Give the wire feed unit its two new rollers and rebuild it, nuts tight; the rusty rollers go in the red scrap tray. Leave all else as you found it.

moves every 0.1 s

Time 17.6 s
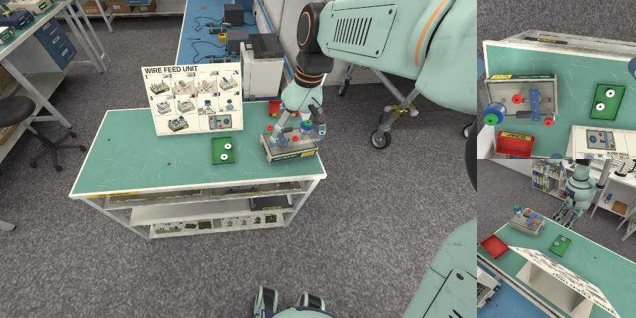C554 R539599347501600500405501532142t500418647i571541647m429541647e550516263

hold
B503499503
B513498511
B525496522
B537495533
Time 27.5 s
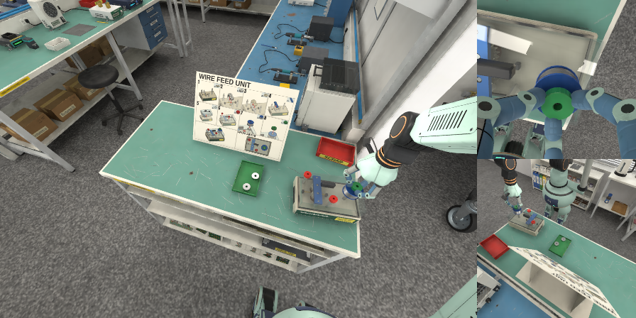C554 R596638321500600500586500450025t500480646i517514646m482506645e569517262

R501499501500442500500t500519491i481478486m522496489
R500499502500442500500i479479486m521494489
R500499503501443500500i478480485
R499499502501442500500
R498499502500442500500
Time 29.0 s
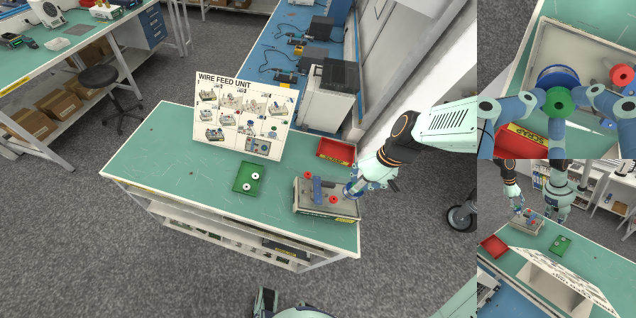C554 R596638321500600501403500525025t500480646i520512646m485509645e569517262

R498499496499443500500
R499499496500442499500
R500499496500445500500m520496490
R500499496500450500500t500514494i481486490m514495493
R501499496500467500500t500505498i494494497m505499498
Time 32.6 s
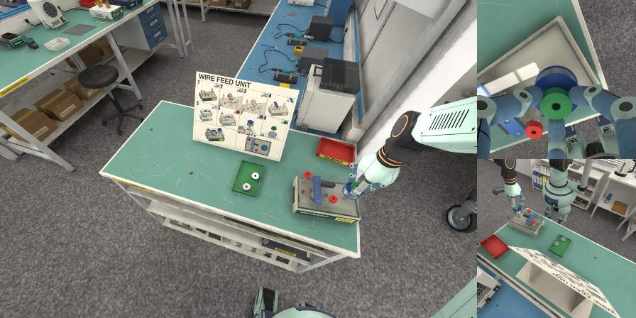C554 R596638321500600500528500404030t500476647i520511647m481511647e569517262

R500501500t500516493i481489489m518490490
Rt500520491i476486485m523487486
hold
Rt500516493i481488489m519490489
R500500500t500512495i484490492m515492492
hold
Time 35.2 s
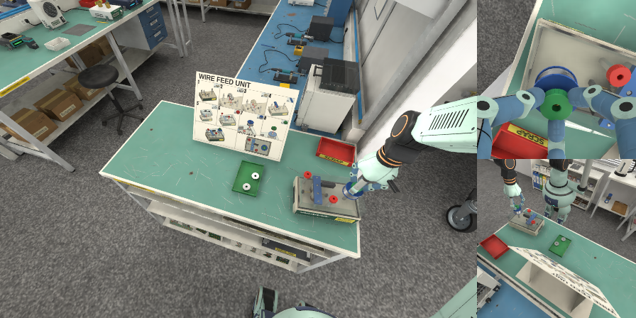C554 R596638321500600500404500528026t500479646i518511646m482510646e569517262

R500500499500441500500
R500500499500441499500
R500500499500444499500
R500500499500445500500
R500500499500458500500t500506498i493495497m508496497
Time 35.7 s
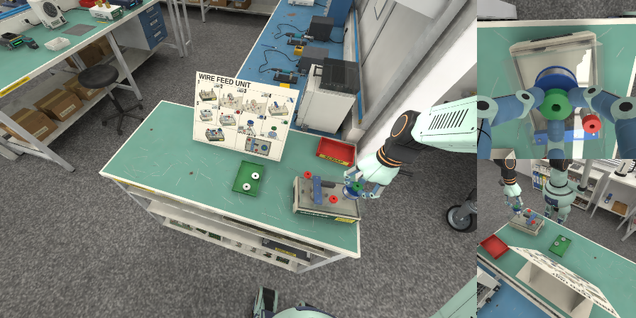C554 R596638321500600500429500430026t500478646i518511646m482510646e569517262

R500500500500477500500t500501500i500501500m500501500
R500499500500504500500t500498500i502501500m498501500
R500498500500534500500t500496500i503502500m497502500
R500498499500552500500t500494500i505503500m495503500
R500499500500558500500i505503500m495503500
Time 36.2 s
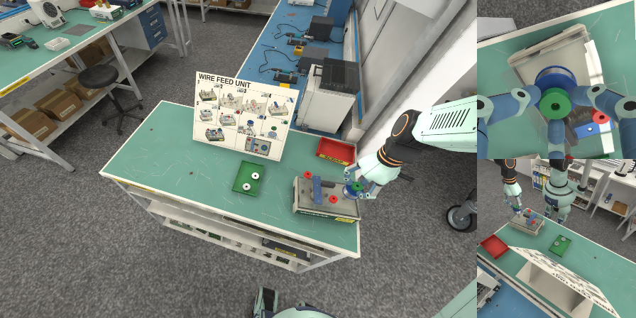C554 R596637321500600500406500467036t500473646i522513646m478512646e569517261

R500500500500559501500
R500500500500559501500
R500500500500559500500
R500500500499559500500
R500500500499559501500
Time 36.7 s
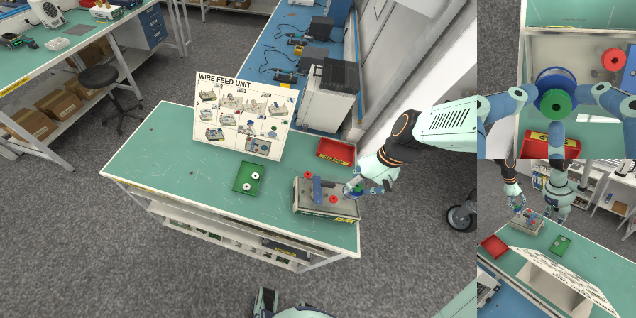C554 R596637321500600500429500571042t500471646i525515646m475514646e569517261

R500500500500558501500
R500500500500558500500
R500500500500558500500
R500500500500558500500
R500500500500559501500
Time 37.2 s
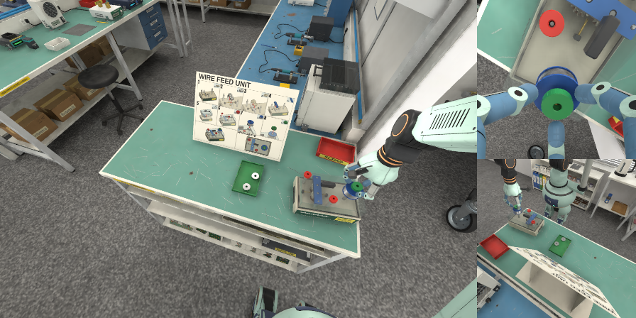C554 R596637321500600500532500595042t500471646i525515646m475514646e569517261

R500500500500558501500
R500500500500559500500
R500500500500558500500
R500500500500558501500
R500500500500559501500
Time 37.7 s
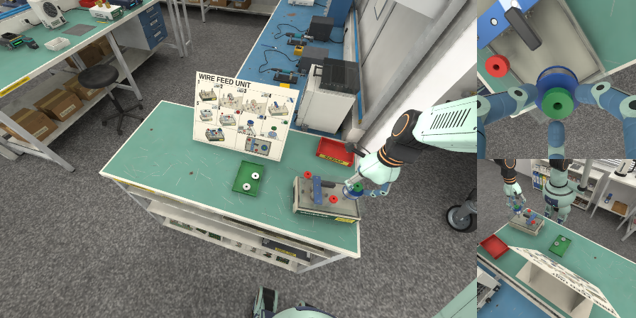C554 R596637321500600500599500513042t500471646i525515646m475514646e569517261

R500500500500559500500
R500500500500559500500
R500501500500558500500
R500502500500558501500t500505500i497498500m504498500
R500502500500559501500
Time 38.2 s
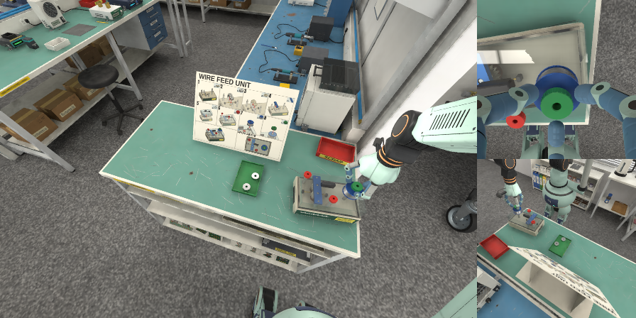C554 R596638321500600500556501417038t500473646i524514646m476513646e569517261

R500501500499546500500i497498500
R500501500499521500500t500505500i497498500m504498500
R500500500500505500500t500505500i497498500
R500500500t500502500i497498500m504498500
Rt500499499i497498500m504498500
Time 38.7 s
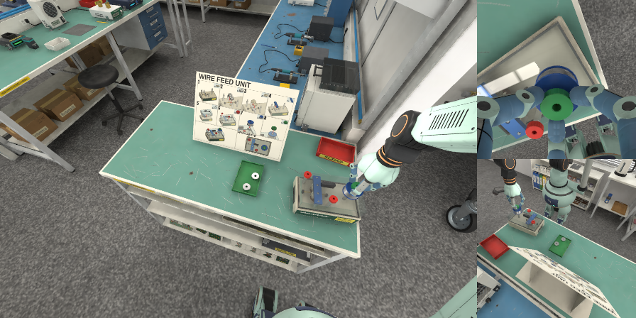C554 R596638321500600500528500404029t500477647i520512646m481511646e569517262

R500500500500487500500t500499499i501500500m504498500
R500500500500463500500t500507498i495497498m504497498
R500500500500446500500t500512496i490493495m510495495
R501500500501441500500t500512496i488492494m512495494
R501500500501442500500t500512495i487490493m513494493
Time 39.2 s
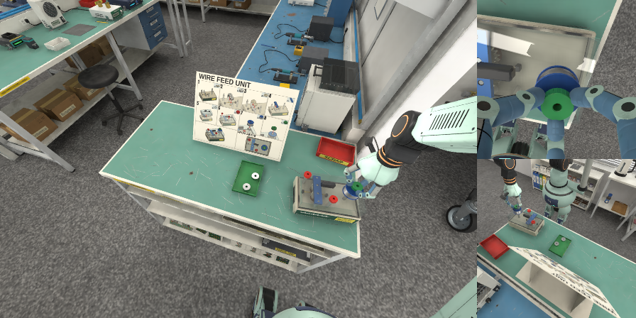C554 R596638321500600500589500455027t500479646i519512646m482509646e569517262

R500500500500442499500t500513495i486489492m515494492
R500500501500441499500i485488492
R500500501500441500500
R500500501500441500500
R500500501500442500500
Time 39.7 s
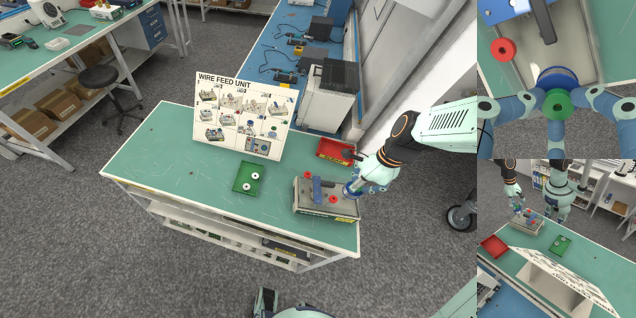C554 R596638321500600500580500560026t500480646i519513646m482510646e569517262

R500500501501442500500
R499500501501441500500
R499500500500441499500
R499500500500442499500i486487492m516494492
R499500500500442500500
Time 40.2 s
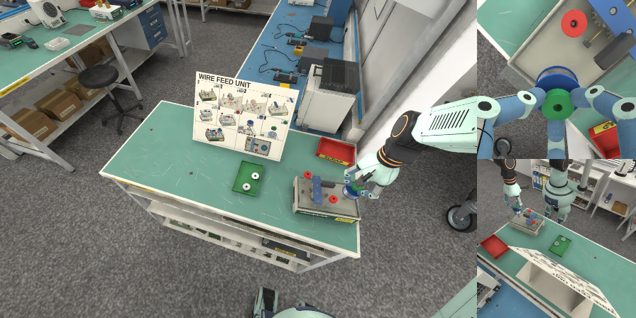C554 R596638321500600500482500598026t500480646i519512646m482510646e569517262

R499500500500441500500
R498500500500441500500
R498500499500442500500
R498500499500441500500
R499500499500441500500
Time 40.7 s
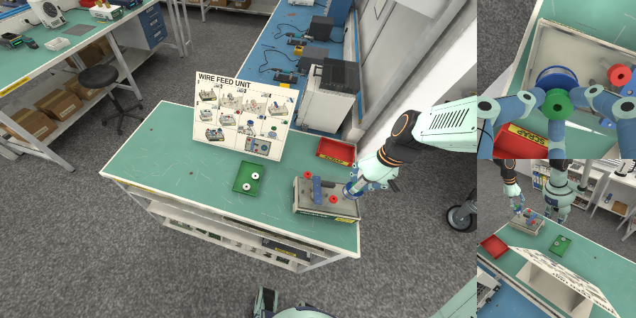C554 R596638321500600500404500527026t500479646i519512646m483510646e569517262

R499500498500441500500
R499500498500441500500
R499500498500443500500
R499500498500445500500
R500499498500457500500t500506497i493494496m508497496
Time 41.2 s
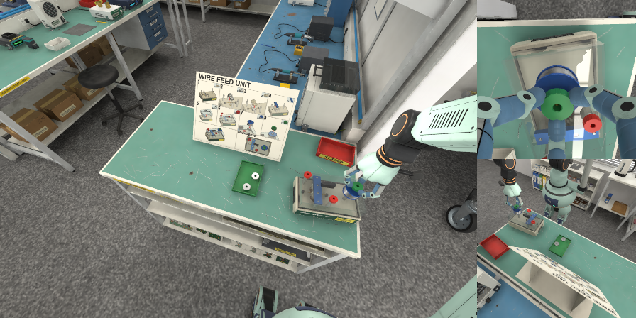C554 R596638321500600500429500430026t500479646i519511646m483510646e569517262

R500499498500477500500t500501500i499500500m500500501
R500499498500504500500t500498500i502501500m498501500
R500498499500534500500t500496500i504502500m497502500
R500498499500553500500t500494499i506503500m495504499
R500499500500559500500t500494500i504502501m494504500
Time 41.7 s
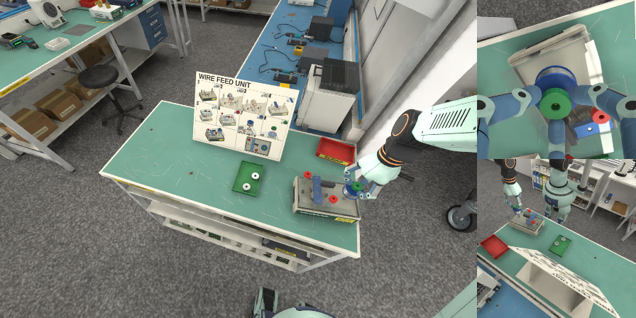C554 R596637321500600500405500468037t500473646i523514646m478513646e569517261

R500500500500559501500t500496500i503501500m496502500
R500500500500558501500t500499500
R500500500499559501500
R500500500499558500500
R500500500500559500500
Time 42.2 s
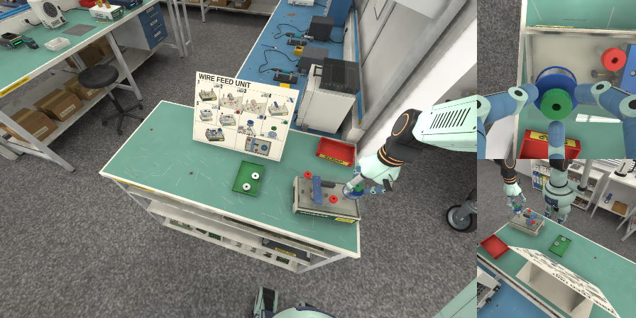C554 R596637321500600500429500570042t500471646i525514646m475514646e569517261

R500500500500558500500
R500500500500559501500
R500500500500559501500
R500500500500558500500
R500500500500559500500
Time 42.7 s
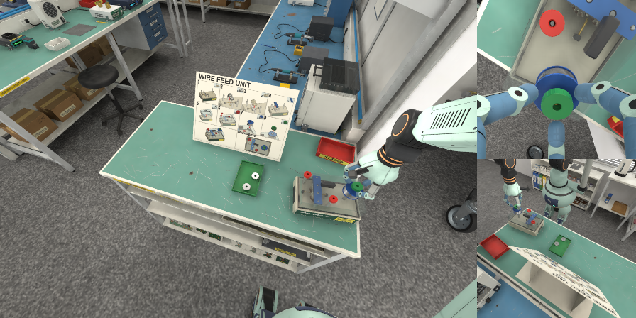C554 R596637321500600500531500595042t500471646i525514646m475514646e569517261

R500500500500559501500
R500500500500559501500
R500500500500558500500
R500500500500558500500
R500500500500558501500
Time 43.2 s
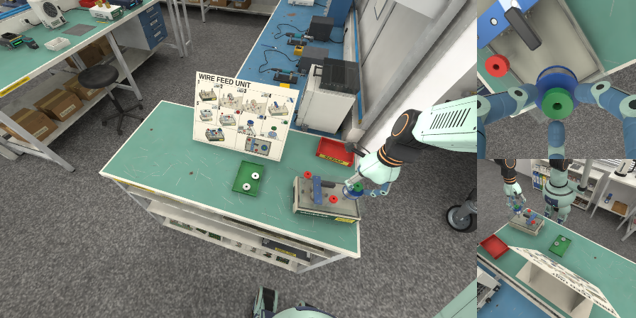C554 R596637321500600500599500513042t500471646i525514646m475514646e569517261

R500500500500559501500
R500500500500558500500
R500501500499559500500
R500502500500558501500t500505500i496498500m503498500
R500502500500559500500
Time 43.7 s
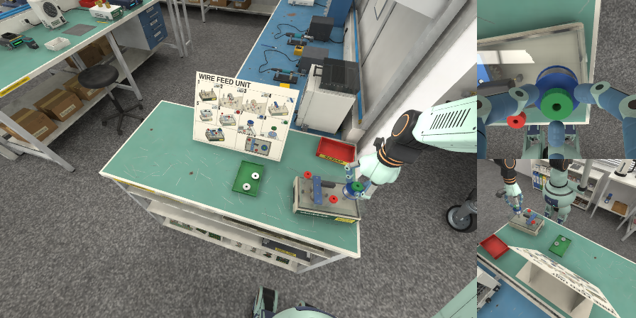C554 R596637321500600500556500417038t500473646i524513646m476513646e569517261

R500501500500545500500m503498500
R500500500500522500500t500505500i496498500m503498500
R500500500i496498500m503498500
Rt500499500m503498500
R500500500500500500500t500499500i499499501m504498501
Ri501500500
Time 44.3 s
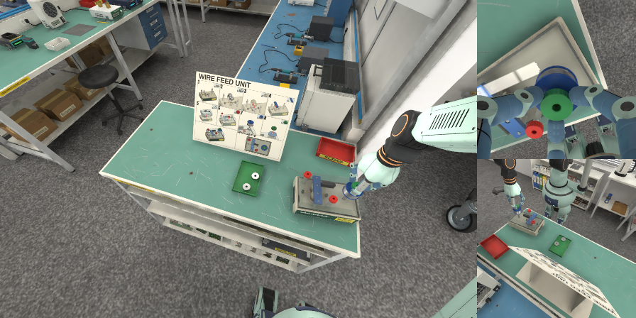C554 R596637321500600500528500404030t500476647i520511647m481511647e569517262

Rt500503499i497498499m502499499
R500501500500487500500t500508497i491495495m508496495
R500501500500463500500t500509497i490494495m508496495
R500500500500446500500t500509497i489493495m510495495
R500499500500442500500t500509497i488493495m511494495
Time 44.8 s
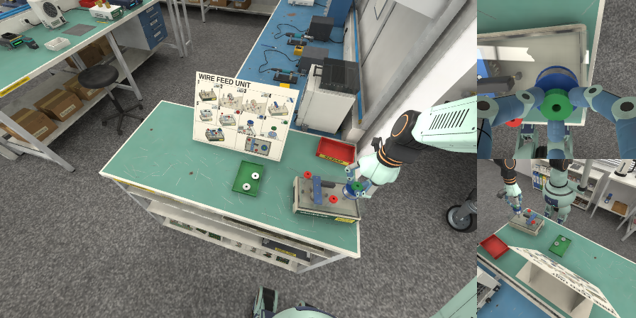C554 R596638321500600500577500436027t500478646i519511646m482510646e569517262

R500499500500442500500t500510496i487492494m513493494
R500500500501442500500t500511495i485490492m514493493
R500500500501441500500t500512495i485490492m515492493
R500499500500441499500m515492492
R500499500500441499500
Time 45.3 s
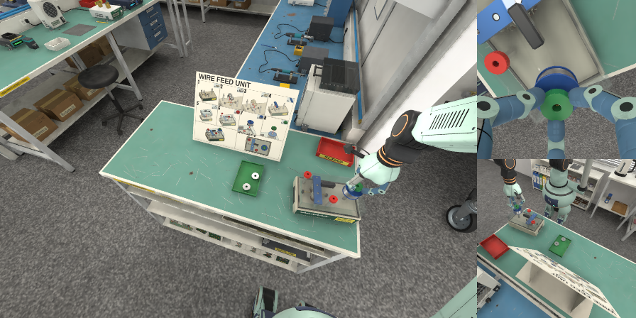C554 R596638321500600500592500540026t500479646i518511646m482510646e569517262

R499500500500442500500
R500500500500441500500
R500499500500440500500
R499499500500441500500
R499500500500441500500
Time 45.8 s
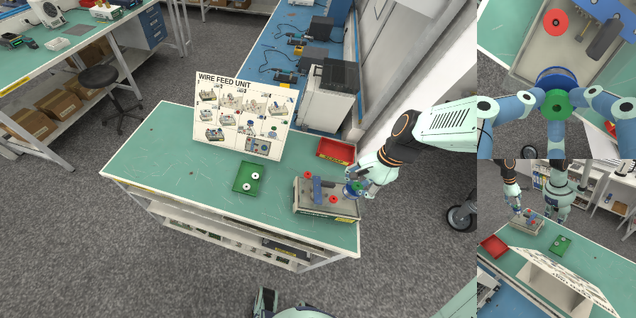C554 R596638321500600500504500600026t500479646i518511646m482510646e569517262

R499500500501440499500
R499499499501442499500
R499499499500441500500m516493493
R500500500500441500500
R500500500500442499500
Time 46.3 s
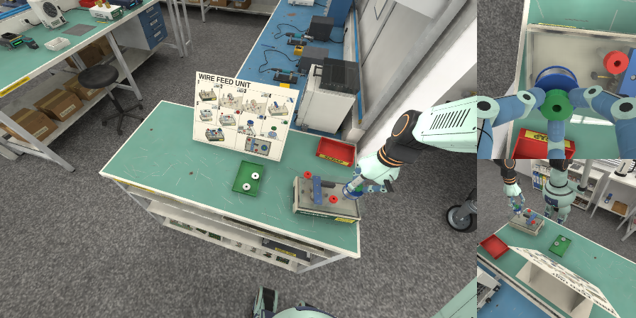C554 R596637321500600500412500548026t500479646i518511646m482510646e569517261

R499499499500441499500
R499500499500441500500
R500500499500442500500
R500499499500444500500
R500500499500445500500
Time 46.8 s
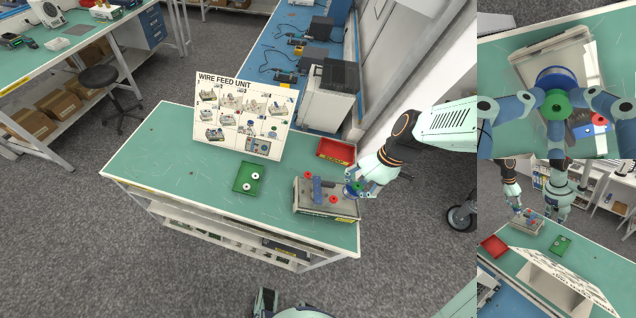C554 R596637321500600500417500444026t500479646i518511646m482510646e569517261

R500500499500457500500t500506498i492495497m508497497
R500499499500476500500t500501500i499500500m500500501
R500499499500504500500t500498500i502501500m498501500
R500498499500534500500t500496500i504502500m497502500
R500498500500552500500t500494499i506503499m494504499
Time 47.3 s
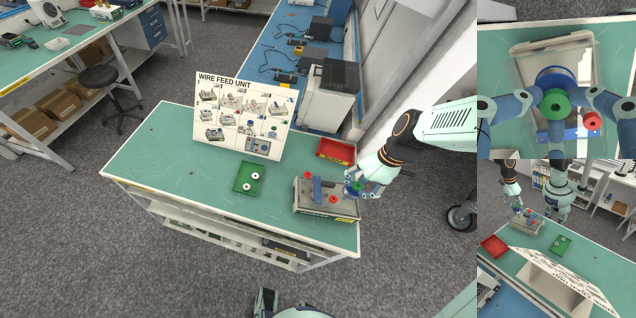C554 R596637321500600500415500447032t500475647i520512646m479512647e569517261

R500499500500557500500t500494499i505503500
R500500500500558500500t500496500
R500500500500558500500m499501500
R500500500500557501500t500500501
R500500500500558501500i501500500
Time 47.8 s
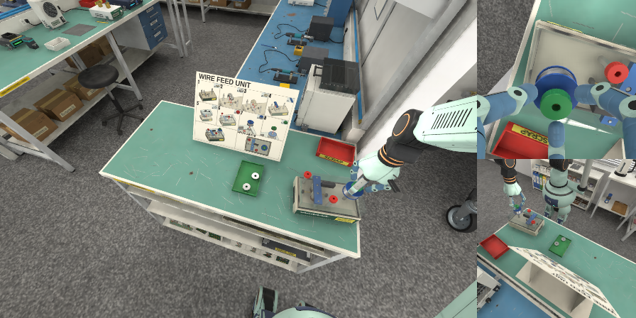C554 R596637321500600501414500551042t500471647i524515646m475514646e569517261

R500500500499558501500
R500500501499558501500
R500500501500557500500
R500500500500558500500
R500500499500558500500
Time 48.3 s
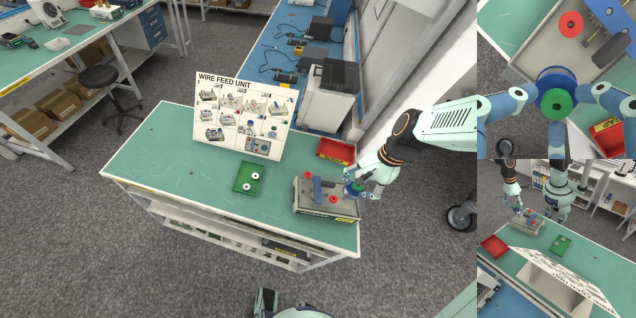C554 R596637321500600500507500600042t500471647i525515646m475514646e569517261

R500500500500558501500
R500500500500558501500
R500500500500557500500
R500500500500558500500
R500500500500558501500
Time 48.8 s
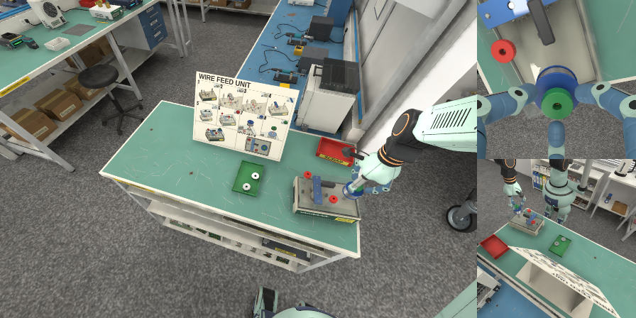C554 R596637321500600500592500540042t500471647i525515646m475514646e569517261

R500500500500558501500
R500500500499559500500
R500500500499558500500
R500500500500557500500
R500500500500558500500
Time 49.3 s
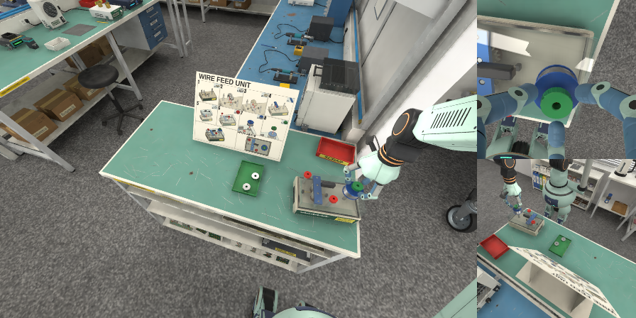C554 R596637321500600500577500436042t500471647i525515646m475514646e569517261

R500501500500558500500
R500502500500558500500t500506499i497498500m504498500
R500502500500557500500
R500501500500545500500t500505500
R500500500500522500500t500504500i496498500m504498500
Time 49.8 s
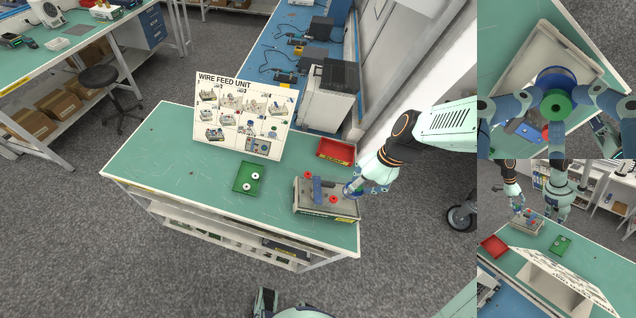C554 R596637321500600500493500400034t500476646i522513646m479512646e569517261

Rt500499500m503498500
Rt500499500i496498500m503498500
Ri496498500m504498500
R500500500500487500500i496498500m499500500
R500500500500464500500t500503499i497498498m504498498
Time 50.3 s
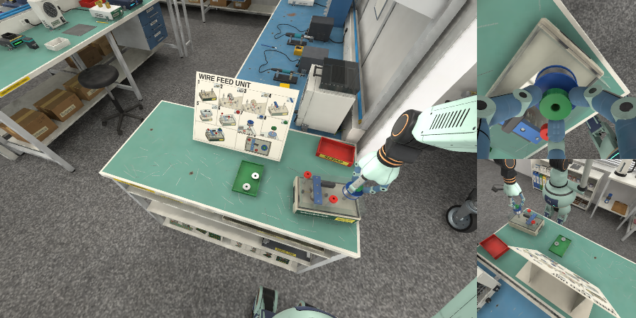C554 R596637321500600500507500400030t500475647i518512647m481511647e569517261

R500500500500448500500t500508497i491494495m510495495
R500500501500443500500t500512495i486491492m515492492
R500500501501442500500t500512495i485490492m515492492
R499500500501442500500
R499499500500443500500
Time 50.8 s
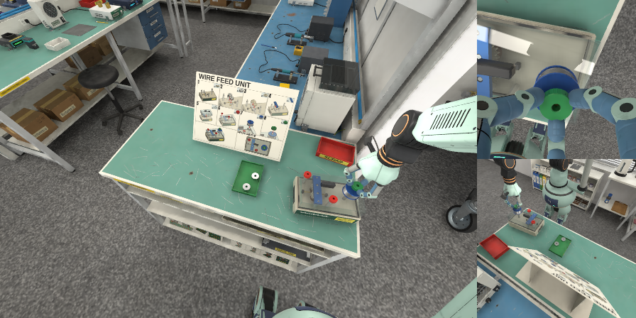C554 R596637321500600500591500459026t500478646i517512646m483510645e569517261

R499499500500442500500
R499500500500442500500
R499500500500443500500
R499499500500443500500
R499499499501441500500
